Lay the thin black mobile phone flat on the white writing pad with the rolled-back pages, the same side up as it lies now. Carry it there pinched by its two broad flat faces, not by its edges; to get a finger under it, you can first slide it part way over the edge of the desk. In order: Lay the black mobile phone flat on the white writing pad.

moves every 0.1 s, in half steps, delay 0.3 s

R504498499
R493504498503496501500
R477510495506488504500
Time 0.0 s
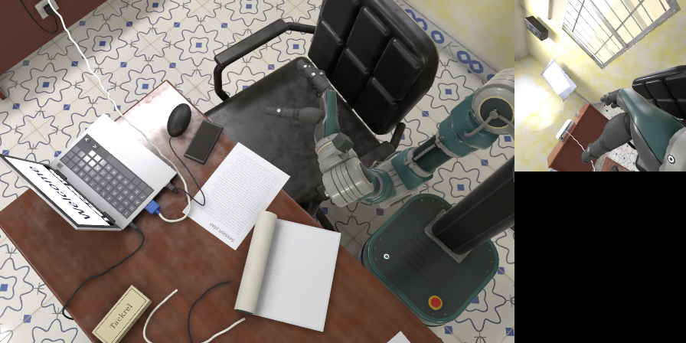C569 R518715373417511555555497584096t515488623i521606624m504606625r487607622l472604602e582780347

R457520491511480507500
R439528488516472510500
R419536484521464514500
R399544480526456517500
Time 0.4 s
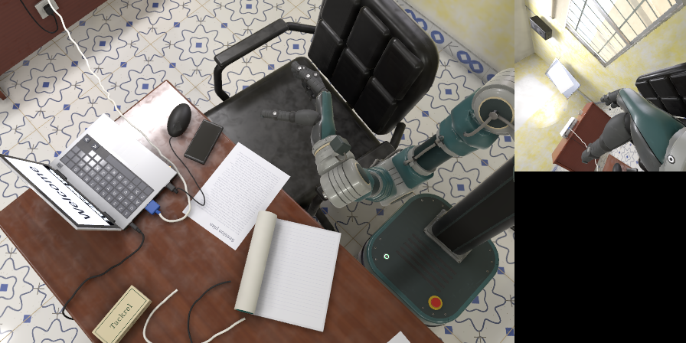C569 R513717371413507549549495587096t515488623i521606624m504606625r487607622l472604602e584782351

R388548479533452517500e513498611
R386550480535450516500e500484618
R389548481537450516500
R391548482538452513500
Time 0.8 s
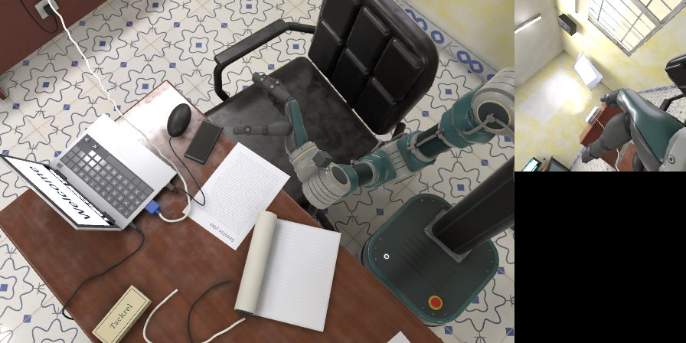C569 R494725367403491523525482595096t515488623i521606624m504606625r487607622l472604602e587783368

R395546486541452510500
R400544490544454505500
R408542496544454500500
R418538499544456499500
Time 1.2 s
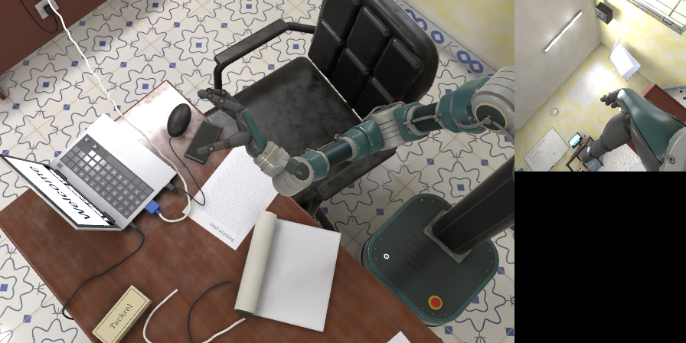C569 R471734362403480487496459591096t515488623i521606624m504606625r487607622l472604602e583777388

R428534504544456494500
R437530508548458491500
R450526514546460487500
R462522519545462483500
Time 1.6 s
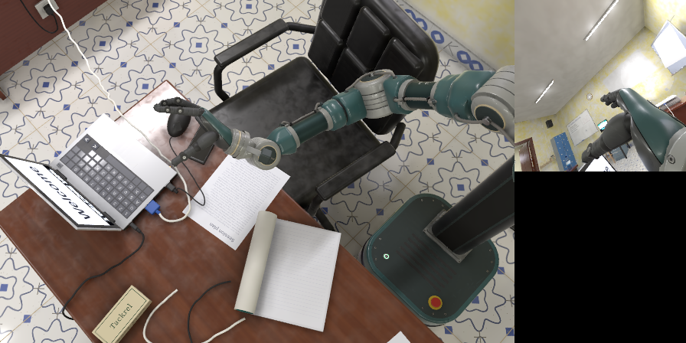C569 R452744360414492450468433567096t515488623i521606624m504606625r487607622l472604602e574762403

R476518524544464482500
R486514530544464482500
R499514536546466479500
R512510543545468477500
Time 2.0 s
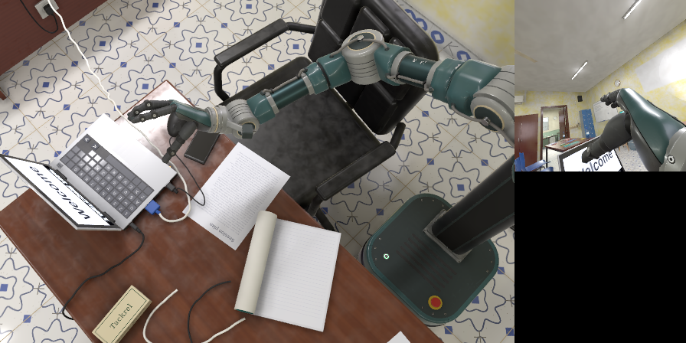C569 R445750362431518430447422533096t515488623i521606624m504606625r487607622l472604602e564741414

R530510553547468476500
R547508561550468478500
R562506562548472480500e473350475
R570500560544480486500e478366463
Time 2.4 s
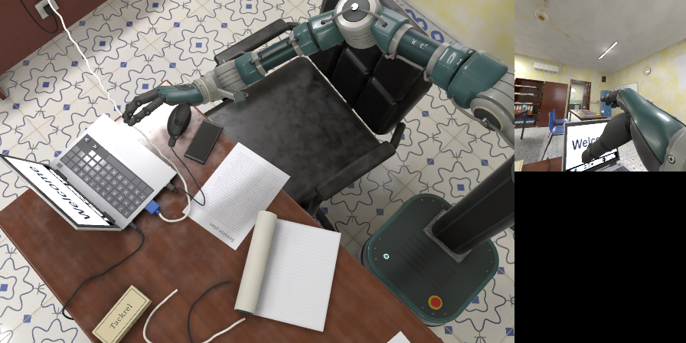C569 R447754370449546427433425499096t515488623i521606624m504606625r487607622l472604602e559715419

R578496565539486492500
R586498571540490493500
R594500577541496495500
R602500581542500499500e522414478
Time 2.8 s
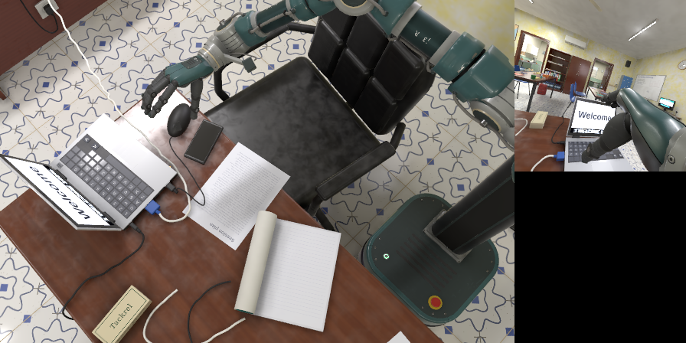C569 R462757386467574441428440465096t515488623i521606624m504606625r487607622l472604602e555686413

R598500576540502500500e522426478
R586500565534504500500e519442481
R568502548525504500500
R551504536519504500500
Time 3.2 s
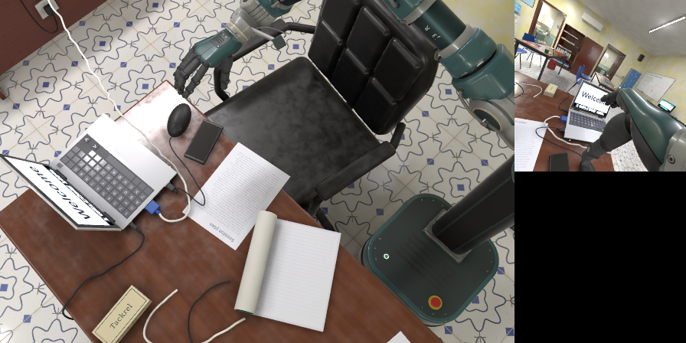C569 R478757401468586462428451451096t515488623i521606624m504606625r487607622l472604602e559668408

R532504521512502498500
R517500507506502498500
hold
hold
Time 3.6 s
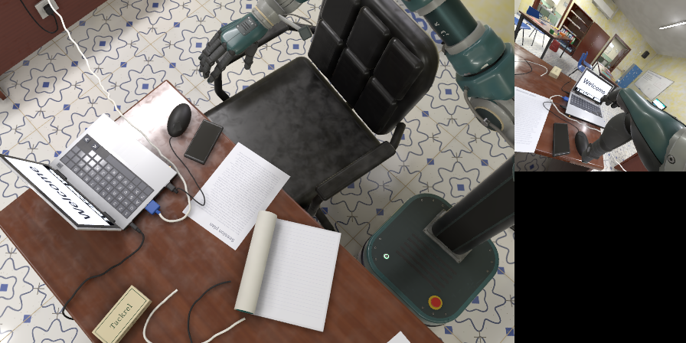C569 R489758410467591475426459447096t515488623i521606624m504606625r487607622l472604602e563661406

R502500499
hold
hold
R504506499e496514501
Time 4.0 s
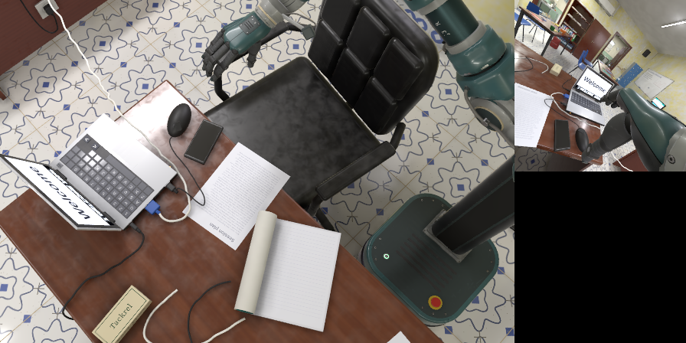C569 R489758410467591476426459447096t515488623i521606624m504606625r487607622l472604602e563660406

R504516499e496526501
R503530497e496540501
R501540497e496550501
R502552499e495558504
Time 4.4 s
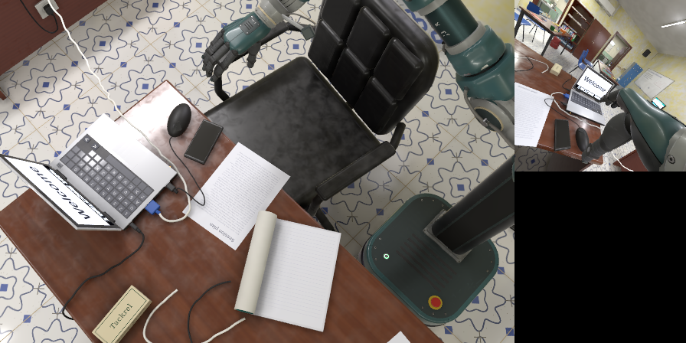C569 R489759410467591476426459447096t515488623i521606624m504606625r487607622l472604602e563662406

R502556499e494562508
R504552499e496558508
R504544499e497554505
R504542499e497552503
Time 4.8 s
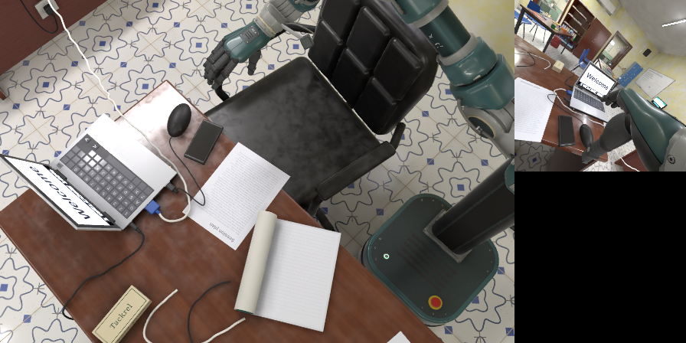C569 R489769410467591476426460447096t515488623i521606624m504606625r487607622l472604602e562671406

R502544499e497552503
R502542499e496552501
R502546499e497554503
R504542499e496552501
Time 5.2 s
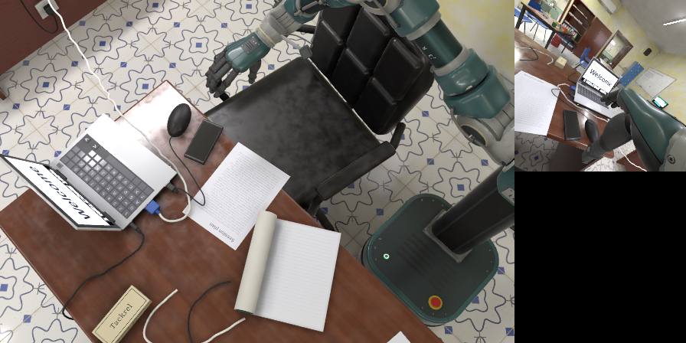C569 R489779410467591476426459447096t515488623i521606624m504606625r487607622l472604602e562680406

R504546499e497554503
R502546499e497554503
R502544499e497552503
R502540499e499548503
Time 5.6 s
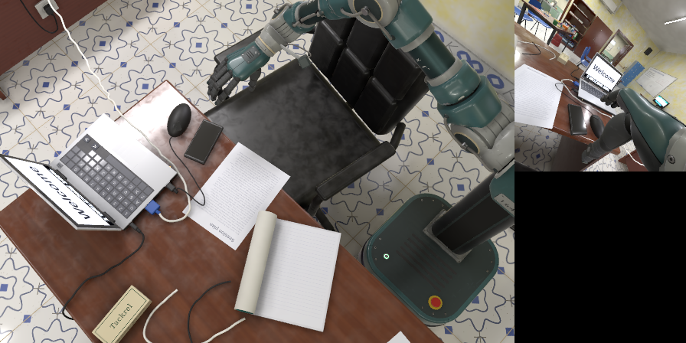C569 R489788410467591476426459447096t515488623i521606624m504606625r487607622l472604602e562690406

R504538499e499548503
R504542499e499550503
R502536499e497548499
R502528499e499540496
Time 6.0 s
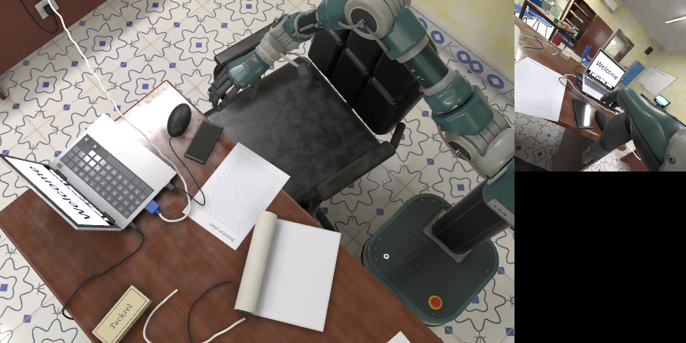C569 R489798410467591476426459447096t515488623i521606624m504606625r487607622l472604602e562699406

R502512499
hold
hold
R502502499
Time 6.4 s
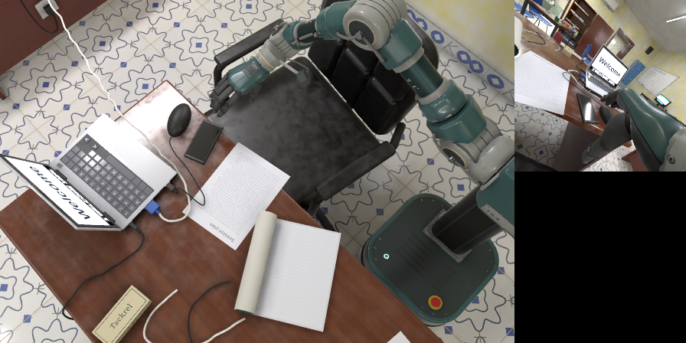C569 R489803410467591476426459447096t515488623i521606624m504606625r487607622l472604602e563705405

hold
hold
R498506494499500503500t500503501i500497501m500497500r500497500l500498501
R494516487497500505500t500508501i500492501m500491500r500491500l500494503
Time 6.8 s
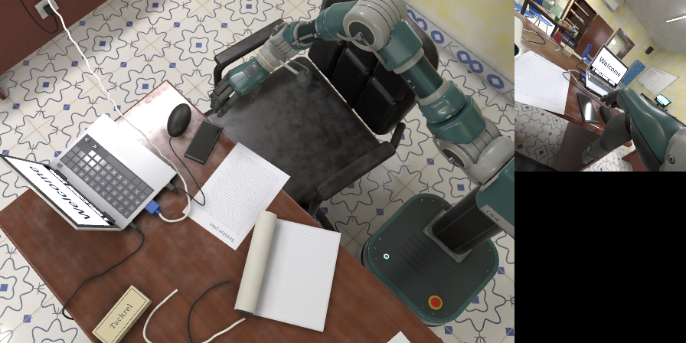C569 R489803410467591476426459447096t515488623i521606624m504606625r487607622l472604602e562705405

R488526483494500508500t500505501i500495501m500499500r500494500l500496502
R484532482493500511500t500516503i500492502m500495500r500494500l500495502
R479538480492500513500t500503500i500497500m500496500l500501500
R477542476492500513500t500503500r500496500l500498501
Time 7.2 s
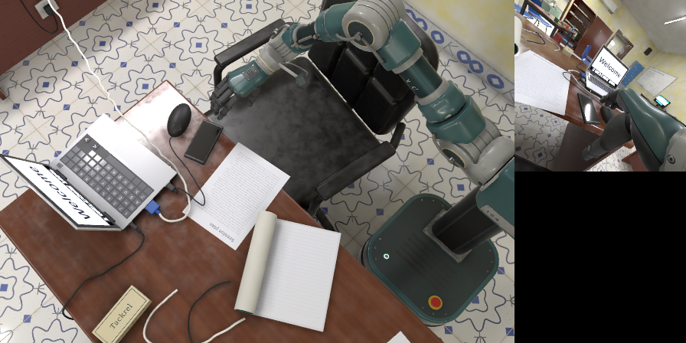C569 R488805408465590474427456447090t515494624i521599626m504601625r488600622l472600605e562708407

R474544473490500514500m500496500l500497501
R474542473490500514500t500505500i500499500l501497501
R477538476492500513500t500519501i500491501m500494500l500499501
R481530481493500511500t500501500i500499500m500499500
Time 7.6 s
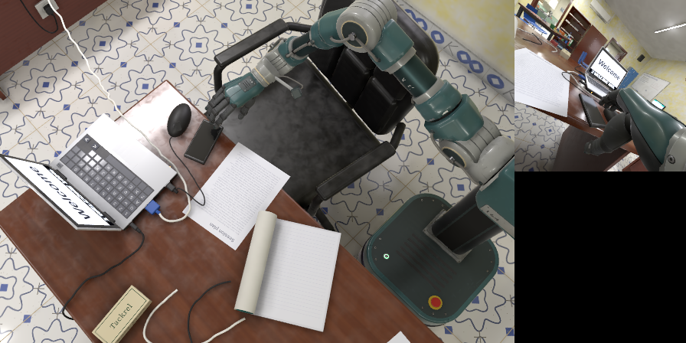C569 R483813403457585469431447450081t515499625i521596626m504596625r488596622l472597606e560718413

R485520486494500508500t500493499
R491514490497500505500
R496506493m500501500
hold
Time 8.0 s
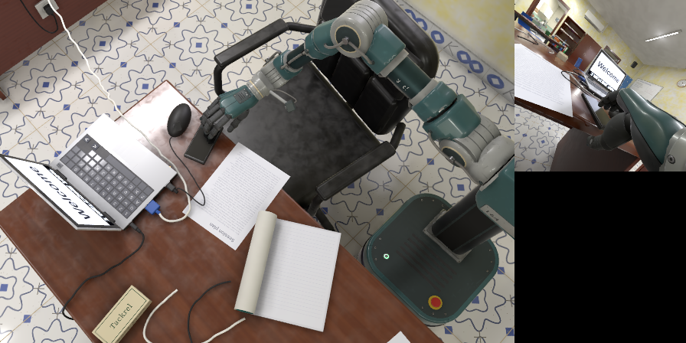C569 R478820399451579464436439453076t515502625i521594626m504594625r488595622l472596607e559729417

hold
hold
hold
hold
R504498501
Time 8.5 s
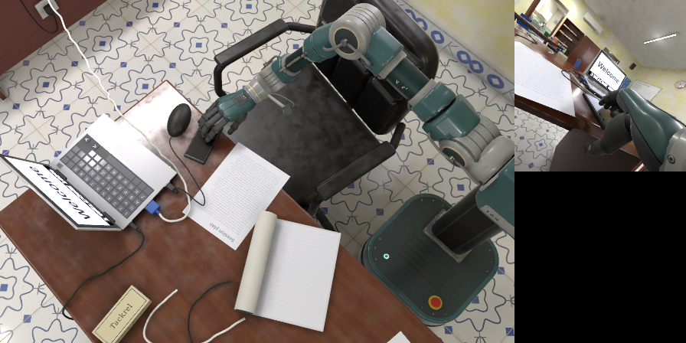C569 R477821398451579464436439453080t515499625i521594626m504594625r488595622l472596607e559730417

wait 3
R504500499
R504506499
R502510499
R502512499
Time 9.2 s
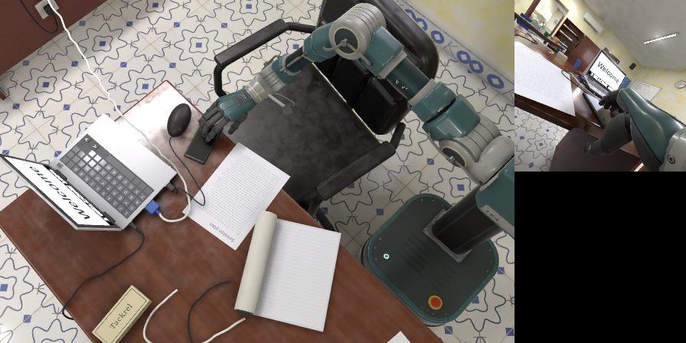C569 R477821398451579464436439453080t515499625i521594626m504594625r488595622l472596607e559730417

R502510499
R504510499
R502510499
R502514499
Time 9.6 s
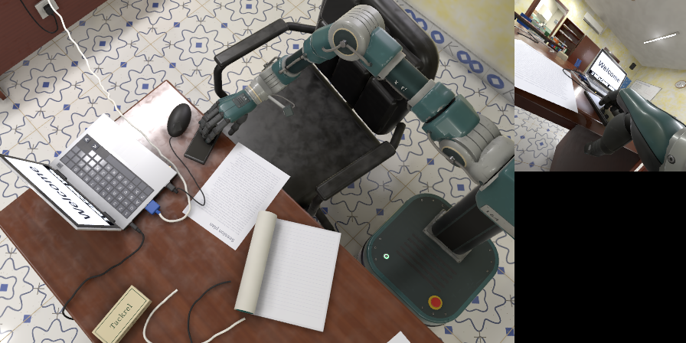C569 R477823398451579464436439453080t515499625i521595626m504594625r488595622l472596607e559732417

R502498499500500500500
hold
Ri500497500m500497500
Rm500499500
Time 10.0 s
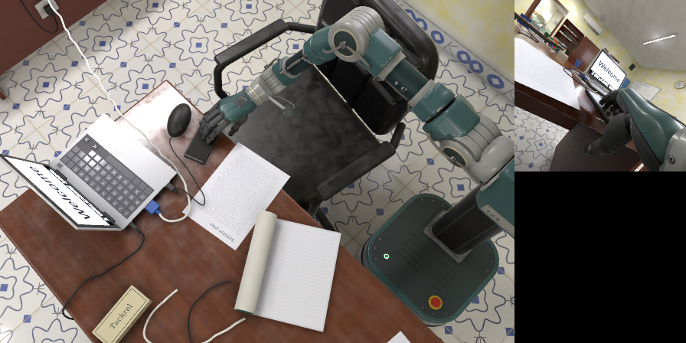C569 R478824399450578464437438454082t515499625i521597625m504597625r488595622l472596607e559734418

hold
Ri500498500
hold
R503504497
R507506502
R514504510i500498501
R523504518m500498501
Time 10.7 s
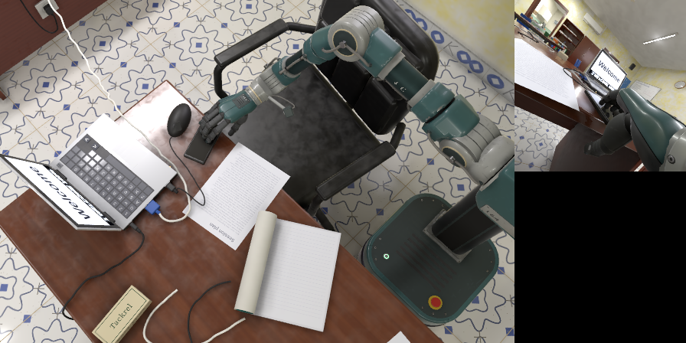C569 R477824398450579464436438454081t515499625i521595625m504595625r488595622l472596607e559733418

R528502522i500496501
R531502526m500496501
R529502524i500495501m500495500
R523498520i500495501
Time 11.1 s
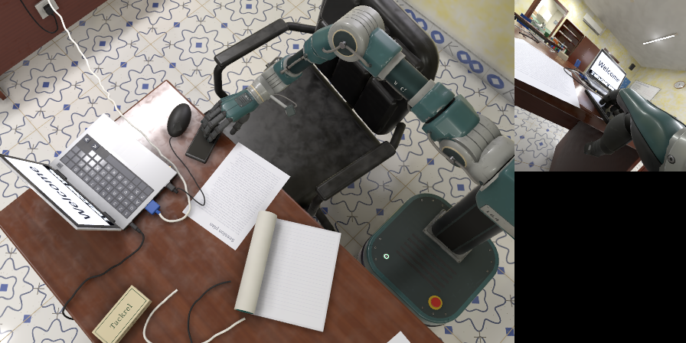C569 R480824401450578464437438454083t515499625i521597625m504597625r488595622l472596607e559732418

R515488514i500495501
R509484508m500496500
R504488501i500497500
Ri500501500m500501500
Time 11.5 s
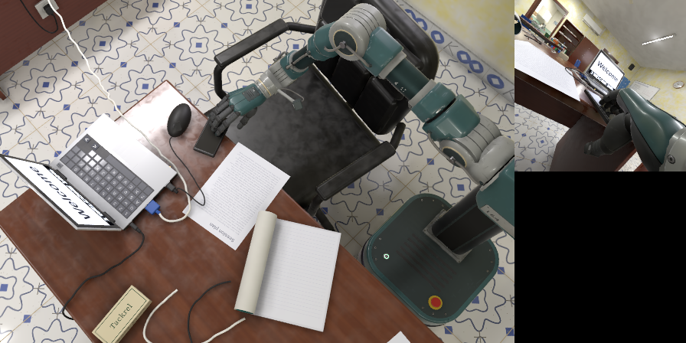C569 R484824405450578464436438454081t515499625i521595626m504595626r488595622l472596607e559730417

R502496499i500503499m500502500
hold
R502498499498500501500t500502500i500500499m500498500r500498500l500498501
R500498500493500511500t500504500i500495500m500495500r500495500l500496502
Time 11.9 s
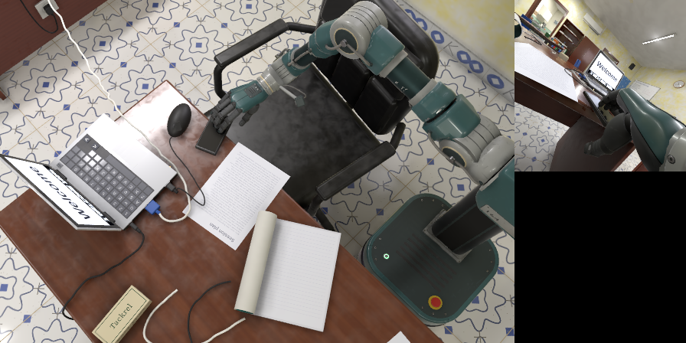C569 R485822406450579464436439454079t515499625i521593626m504593626r488595622l472596607e560729417

R497496505485500519500t500504500i500494500r500495500
R494496508479500528500t500504500i500494500m500495500r500495500l501496501
R492498509478500530500t500504500i500494500m500495500r500495500l501495501
R494500506477498533500t500504500i500494500m500495500r500495500l500493501
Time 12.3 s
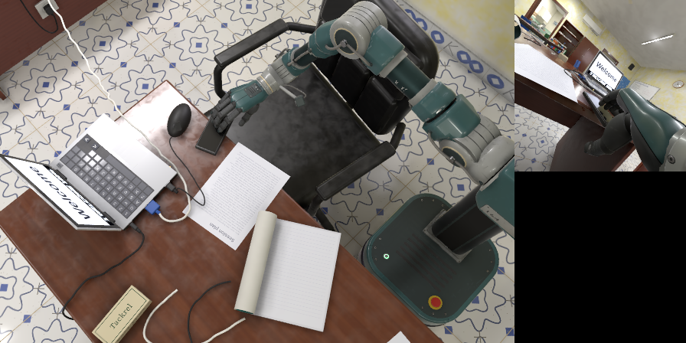C569 R485822406447576462439435456073t515502625i521591625m504590626r488592622l472593608e560732418

R494502506477498533500t500504500i500494500m500495500r500495500l500494500
R494504506477500533500t500504500i500495500m500495500r500495500l500495500
R492504507477500533500t500504500i500495500m500495500r500495500l500496500
R494504506479500532500t500504500i500495500m500495500r500495500l500495500
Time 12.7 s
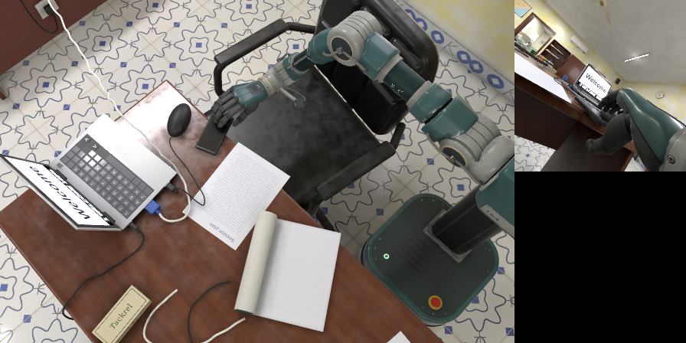C569 R482821407433556451454417467062t515506625i521583625m504584626r488586622l473586609e559746420

R493504504479500528500t500504500i500495500m500494500r500495500l500495500
R496502501487500519500t500504500i500495500m500494500r500495500l500495500
Rt500504500i500495500m500494500r500495500l500495500
R502498499t500505500i500495500m500494500r500495500l500495500
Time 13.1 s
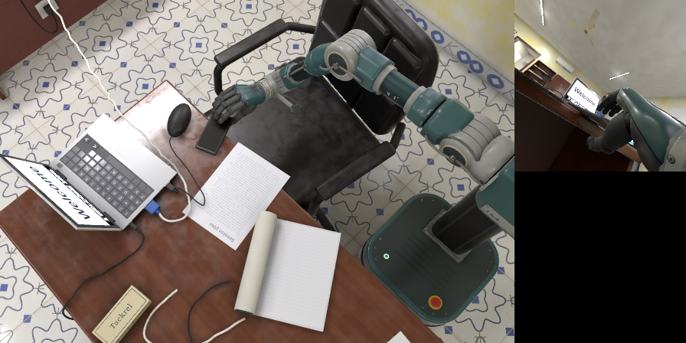C569 R480821409423530444476405482049t515512625i521576625m504577626r488579622l473578609e560763420

Rt500505500i500496500m500494500r500495500l500495500
Rt500505500i500496500m500494500r500495500l500495500
Rt500505500i500496500m500494500r500495500l500495500
Rt500505500i500496500m500494500r500495500l500495500
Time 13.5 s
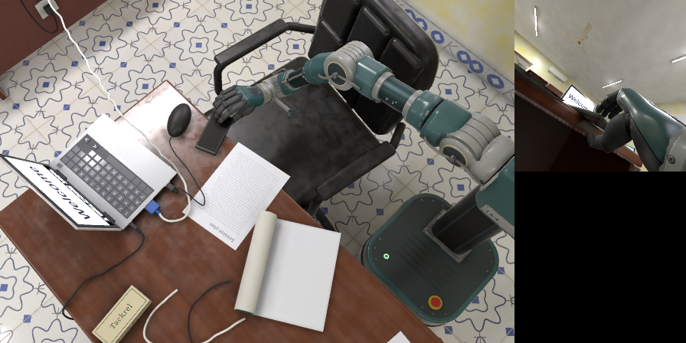C569 R479821409422526443479403484039t515516625i521570625m504570626r488573622l472573609e560767419

Rt500506500i500496500m500494500r500495500l500495500
Rt500506500i500495500m500499499r500495500l500495500
Rt500506500i500495500r500495500l500495500
Rt500506500i500495500m500500499r500495500l500495500
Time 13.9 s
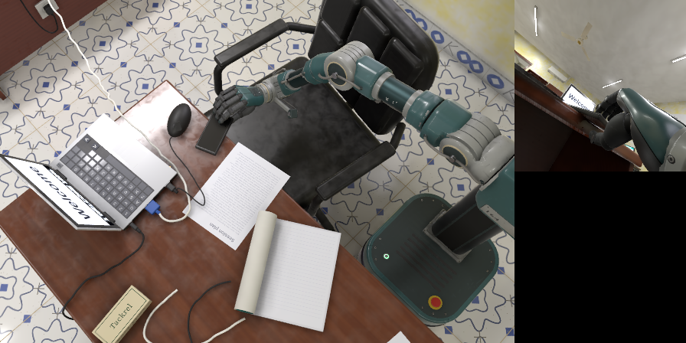C569 R479821409422526443479403484027t515522625i521565625m504563626r488567622l472567609e560767419

Rt500506500i500501500r500495500l500495500
Rt500506499r500495500l500495500
Rt500506499r500499500l500495500
Rt499505500l500495500
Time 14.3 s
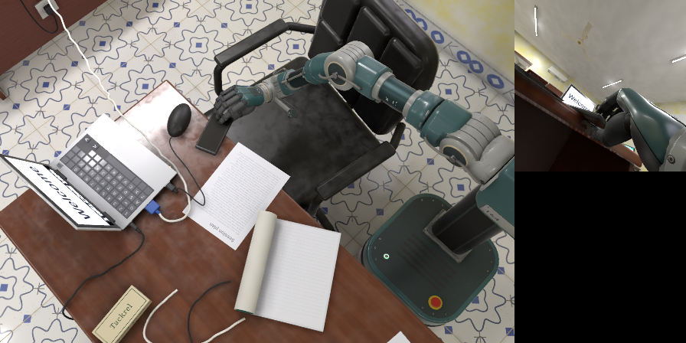C569 R479821409422526443479403484017t515531625i521562626m504563625r488560622l472559609e560767419

hold
Rt500503500
Rt500505500
Ri500499500
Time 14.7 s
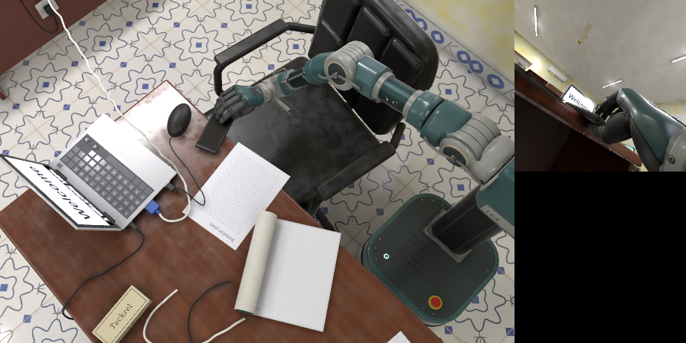C569 R479821409422526443479403484012t515536624i521564626m504563625r488560622l472553609e561767419

Rt501507497i500495498m500498499r500497499l501507500
Rt502515493i500490497m500495498r500496498
Rt503523489i499486495m500492497r500494498
hold
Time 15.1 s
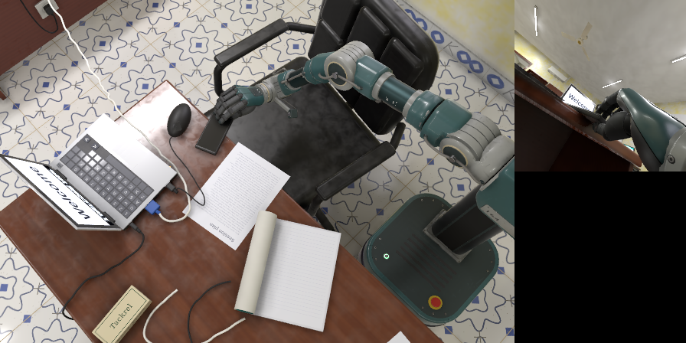C569 R479821409422526443479403484009t515539625i521563625m504563625r487561622l472554609e560767419

Ri499488496
Rr501495498
R504498499
R504490499e502498499
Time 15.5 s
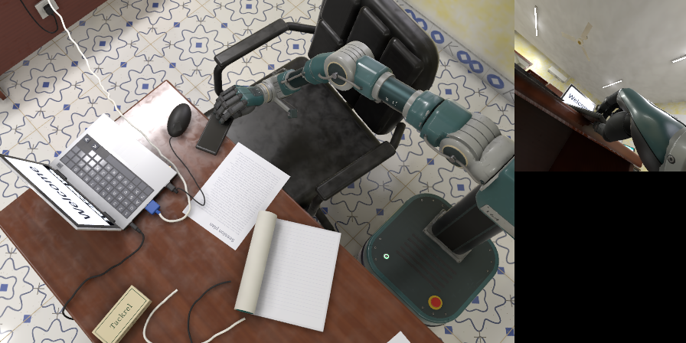C569 R479821409422526443480403484006t515540623i520562625m504562625r487560622l473560609e560767419

R504476499e502484499
R502460499e502472499
R501448497e500460500
R502440499t501520491i500487496r500497499e498450501
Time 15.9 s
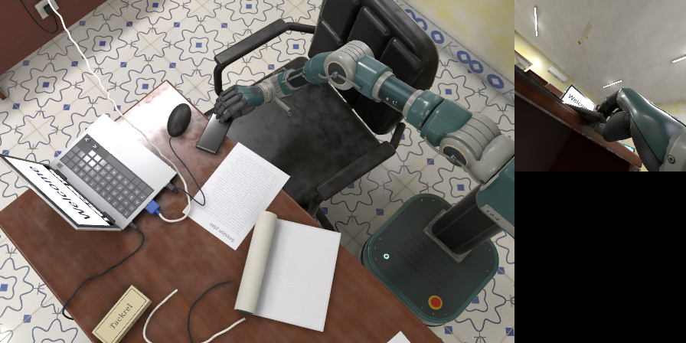C569 R480818409422526443479403484006t516541623i520562625m504561624r488558621l473560609e561765419

R502446499e500456500
R502452499t500519492i500485495e502464499
R503460497e501472497
R504456499498500501500e501468497
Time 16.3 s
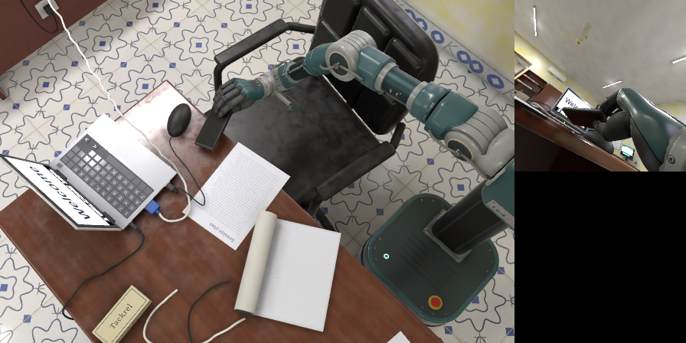C569 R479809409422526443479403484005t516542623i521563626m504561625r487559621l473560609e560754420

R504456499e501470497
R502454499e501468497
R502454499e501466497
R503456497e502466499
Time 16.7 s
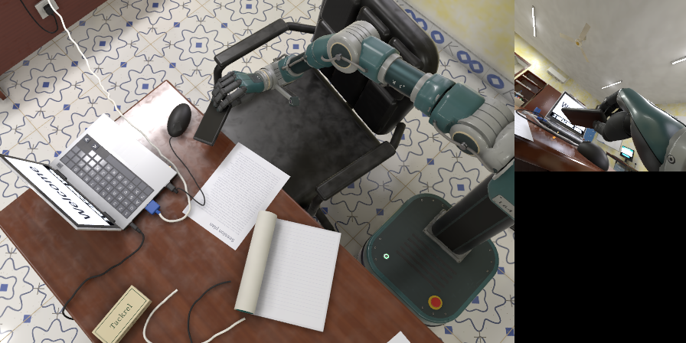C569 R479801409422526443479403485005t516541623i521563626m504561625r487559621l473560609e560746420

R503462497e504474499
R504460499e503470497
R503454501e501466497
R502454499t499519492e501466497
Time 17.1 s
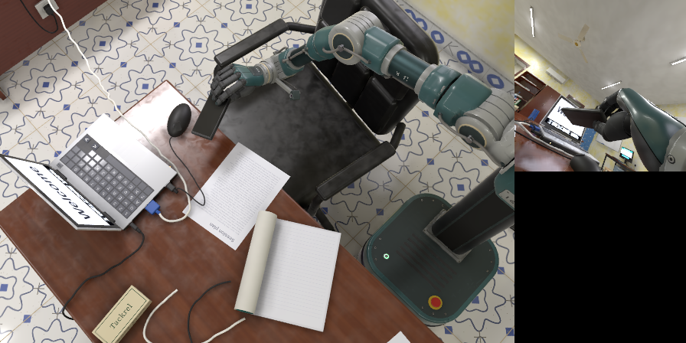C569 R479792409422526443479403485005t516541623i521563626m504561625r487559621l473560609e560738420

R503458497e501470497
R503458497e501470497
R504460499e501474497
R502470499e504484494
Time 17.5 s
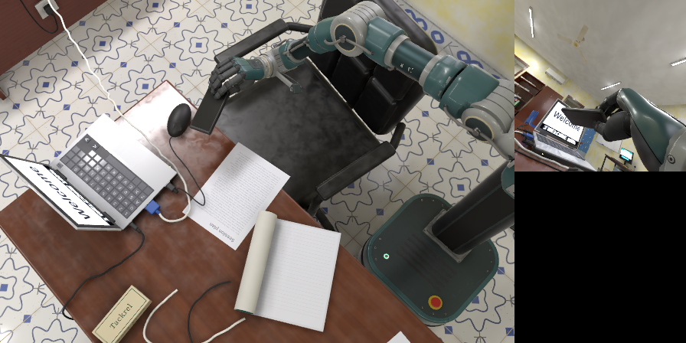C569 R479784409422526443479403485005t516541623i521562626m504561625r487559621l473560609e560729419

R504484499
hold
hold
hold
